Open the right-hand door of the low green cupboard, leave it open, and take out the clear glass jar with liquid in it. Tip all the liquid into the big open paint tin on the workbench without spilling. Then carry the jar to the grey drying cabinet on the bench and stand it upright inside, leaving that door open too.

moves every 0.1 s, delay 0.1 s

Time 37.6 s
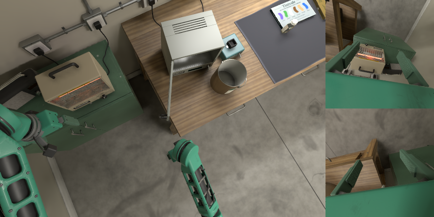C579 R514732246500600500412500452104e551691161 L409653263500600500412500452104e432609173

hold
B501504501
B505516504
B509531507
B513545510
B516554512
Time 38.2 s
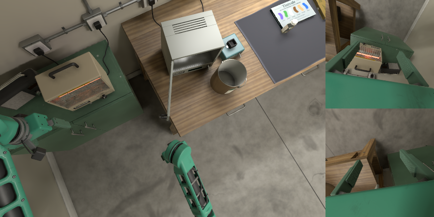C579 R501732243500600500413500450104e539691160 L396653259500600500413500450104e419609170

B517556513
B516554513
B514546511
B510535508
B506519505
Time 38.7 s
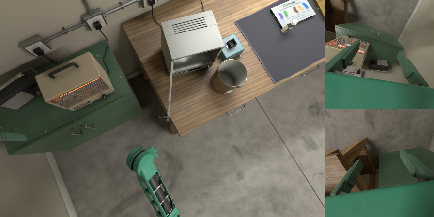C579 R469733237500600500415500447104e512691155 L363653249500600500415500447104e392609160

hold
hold
hold
hold
hold
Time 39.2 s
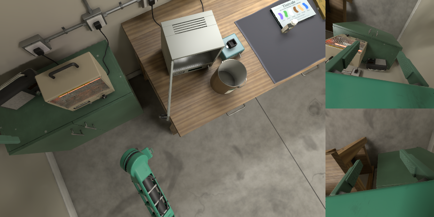C579 R468732237500600500416500446104e510691155 L362653248500600500416500446104e390609160

hold
R498502505503494498460 L497513503499502503500
R495505510507488496460 L494526505498504506500
R492507516510483494460 L491541507496506510500
R490507518512480493500 L489544508496508512500e504550515
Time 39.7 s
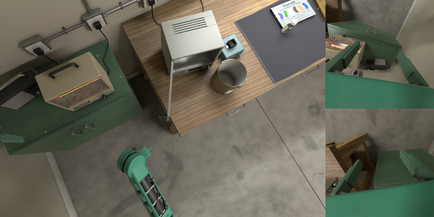C579 R466734240504600508424509435101e510692156 L360662250492600498413492451104e391614162

R488507522513478492460 L489551507495510513500e505568515
R487507522514477491460 L488554504495510514500
R485507523514477491467e499503498 L487553502494511515500
R484506524514477491500 L487553500494513516500
R483505524515476491500 L487554498493514516500
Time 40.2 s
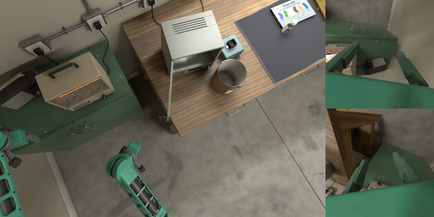C579 R459738252511593534459536416058e508695156 L353688252467594492411466470104e395645166

R482504523515476491500 L488555495493515517500
R481504522514477491500 L487551492493516517500
R480503523515477490500 L487552489492517518500
R479503521515477490500 L487547486491518518500
R478502520515477490500 L488544484490519519500
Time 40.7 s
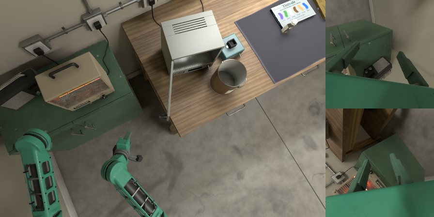C579 R449740264506579561503560420052e508698155 L347715247438578494422438502104e402675158

R477501519515478489500 L489540483490519519500
R476502517515478489500 L490536482490519518500
R474501516515478489500 L491532480489519517500
R474500515516478489500 L492529478488519518500
R474500512516478489500 L494525479488519518500
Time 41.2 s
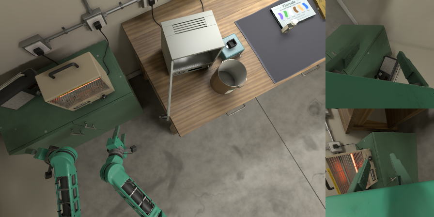C579 R436740273493561579543573447052e507701155 L342733237416554506452421538104e407699139

R473501510516478489500 L496522478488519517500
R472501508516478488500 L498519477488519516500
R472500507516479488500 L499518476487519516500
R472500504516479489500 L501516475487519516500
R472500502517479489500 L502515475486519516500
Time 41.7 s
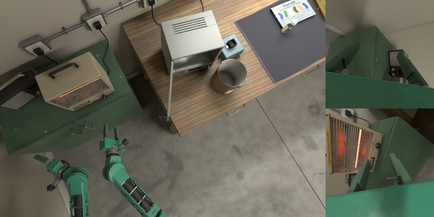C579 R422740277472541587571570490052e507704156 L341743225409532527493425566104e410714115

R473501500517479488500 L505513474486518515500
R472500499518479488500 L507513473486519515500
R473500497518480489500 L509512473486519515500
R474501495518480490500 L511513471485519514500
R475500493518480490500 L513513470484518514500
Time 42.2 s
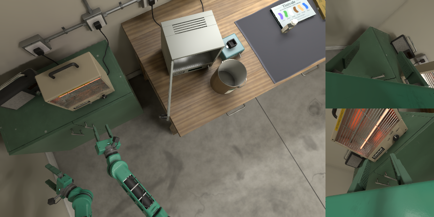C579 R407741276447523582578550537052e505707157 L345749211416519550535448578104e413719088

R475501492518480490500 L515514468484518513500
R476500490518481490500 L517515467483518513500
R476499490519481490500 L518515465483519512500
R479499488519482491500 L519516464483518511500
R482499489519482492500 L520516463483517510500
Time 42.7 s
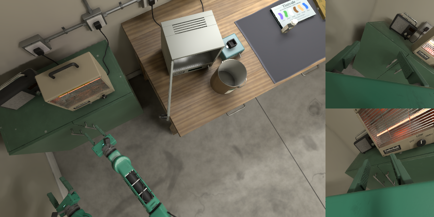C579 R395741271425510565566518573052e503712160 L354757194432521570568483572104e420715062

R486499490515485494500 L518513470486513507500
R490499493511489496500 L514510477490510505500
R494500497506494497500 L507505488495506503500
R498500499503498499500
L500500500
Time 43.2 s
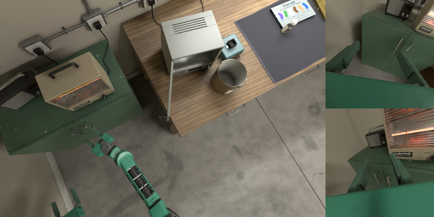C579 R391740267415505553553500585052e502713163 L360761184441527576579500561104e425710052

R500500500
hold
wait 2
R500501500
R500504500e500504500 L500503500e500504500
R500508500e500509500 L500509500e500509500
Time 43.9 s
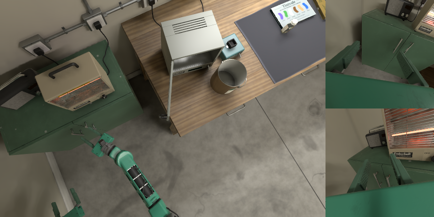C579 R391741267415505553553500585052e502713163 L360762184441527576579500562104e425711052

R500513500e500514500 L500514500499500500500e500514500
R500518500e500518500 L500518500e500518500
R500523500e500521500 L500522500e500521500
R500527500e499523501 L500527500e499523501
R500527500e499523501 L500527500e499523502
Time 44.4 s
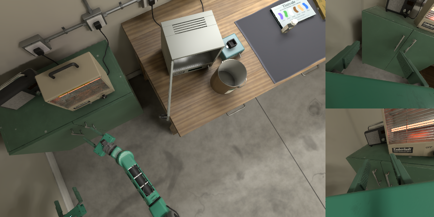C579 R391750267416505553553500585052e502723163 L360771184441528576579500562104e425720052

R500524500e500522500 L500523500e500522501
R500521500e500522500 L500521500e500522500
R500521499e500522500 L500521500e500522500
R500523500e500522500 L500522500e500523500
R500523500e500522500 L500522500e500523500
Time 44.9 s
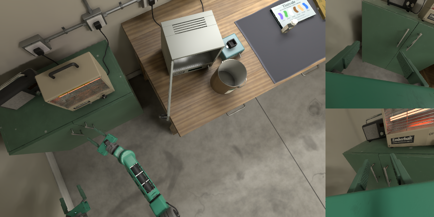C579 R391762267415505553553500585052e502734163 L360783184441528576579500562104e425732052

R500524500e500524500 L500524500e500523500
R500522500e500523499 L500522500e500522500
R500522500e500522500 L500522500e500522500
R500521500e500521500 L500521500e500522500
R500523500e500522500 L500523500e500523500
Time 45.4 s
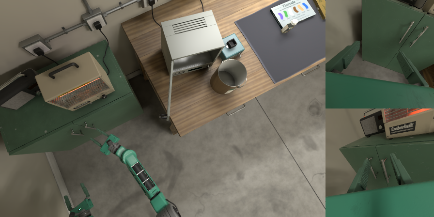C579 R390774267415505553553500585052e502746163 L360795184441528576579500562104e425743052

R500523500e500523500 L500523500e500523500
R500524500e500523500 L500523500e500523500
R500522500e500523500 L500522500e500522500
R500521500e500522500 L500522500e500522500
R500521500e500522500 L500521500e500522500
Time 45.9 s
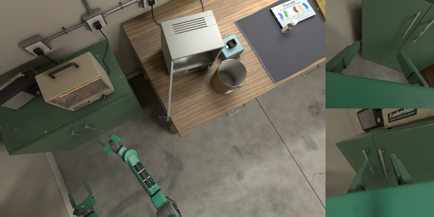C579 R390785267415505553553500585052e502757163 L360806184441528576579500562104e425755052

R500522500e500522500 L500522500e500522500
R500522500e500522500 L500522500e500522500
R500521500e500522500 L500522500e500522500
R500521500e500522500 L500521500e500522500
R500521500e500522500 L500521500e500522500
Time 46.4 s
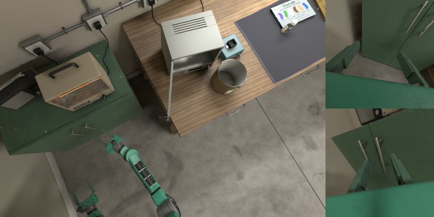C579 R390796268415505553553500585052e502769163 L360817184441528576579500562104e425766052

R500519500e501521499 L500518500e500521499
R500514500e501518499 L500513500e500519498
R500508500e501512499 L500508500e500512499
R500503500
L500502500
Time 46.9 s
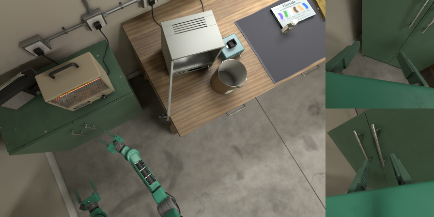C579 R391804267415505553553500585052e502776163 L360824184441528576579500562104e425774051

hold
R500501500
hold
R499501500500500500491
R491501505
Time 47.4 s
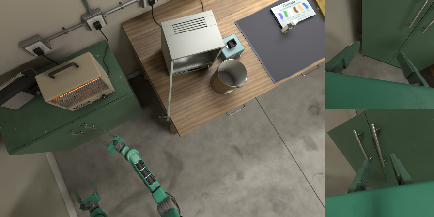C579 R390804267416505553553500585052e502776163 L360825184441528576579500562104e425774052

R481502511
R471502517
R466503520
R467504520
R471504518499500499500
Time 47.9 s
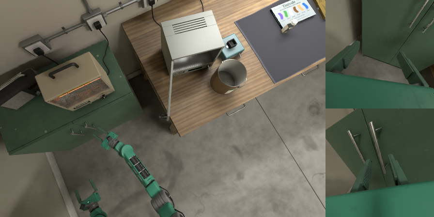C579 R376805276415504553553500585043e490773175 L360825184441528576579500562104e425774052

R478503514
R483501510
R490502505
R496501502
hold
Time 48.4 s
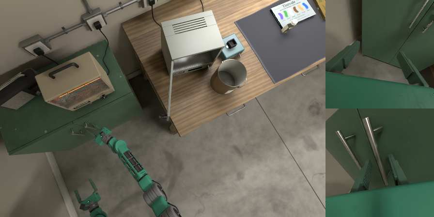C579 R369806280415505553553500585043e483768182 L360825184441528576579500562104e425774052

R501501500500500500464
hold
hold
hold
hold
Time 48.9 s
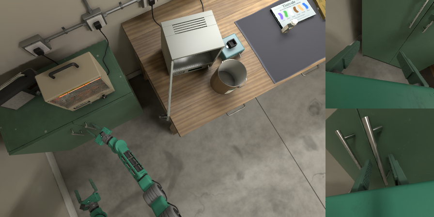C579 R369806280415505553553500585039e483768182 L360825184441528576579500562104e425774052

hold
hold
hold
hold
hold
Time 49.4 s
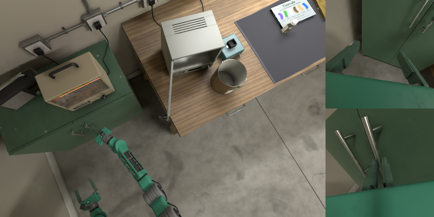C579 R369806280415505553553500585012e483768182 L360825184441528576579500562104e425774052

hold
R500500499500500500495
hold
hold
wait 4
R503500494
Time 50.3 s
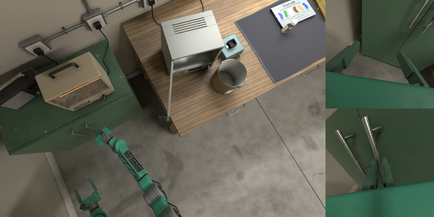C579 R369806280415505553553500585011e483768182 L360825184441528576579500562104e425774052

R508500488500499500500
R514500479
R521500473500499500500
R529500466
R535500462500499500500
